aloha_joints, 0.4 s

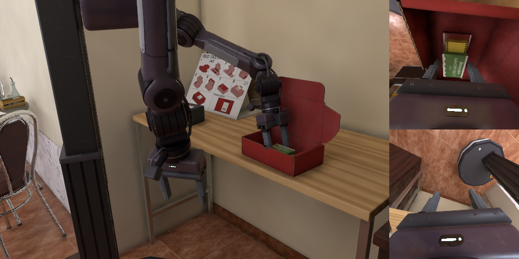R joints 16 95 -105 118 7 -11 31, 117 -360 98, 15 21 -96, -82 57 0, 72. L joints 43 -6 -63 34 -47 -32 26, 505 -84 44, 8 -25 -96, 95 31 -1, 67. Torso joints 933. Base. Camera -18 -991 481, 24 91 -33, 96 -27 -6
[0.759, -0.100, -1.108, 0.596, -0.822, -0.556, 0.456, 0.61, 0.285, 1.658, -1.834, 2.062, 0.130, -0.186, 0.544, 0.66, 0.933, 0.000, 0.000, 0.000]

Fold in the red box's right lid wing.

[0.749, -0.023, -1.069, 0.810, -0.937, -0.656, 0.577, 0.61, 0.284, 1.659, -1.834, 2.062, 0.130, -0.186, 0.544, 0.66, 0.933, 0.000, 0.000, 0.000]
